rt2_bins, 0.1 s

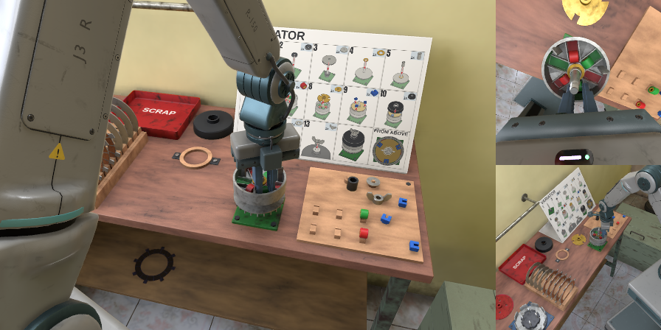R 512 61 90, 0 0 -100, 76 -65 0, 13. Camera 72 -212 578, 63 44 -64, 56 -83 -2

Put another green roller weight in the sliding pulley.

0 128 128 128 128 128 128 239
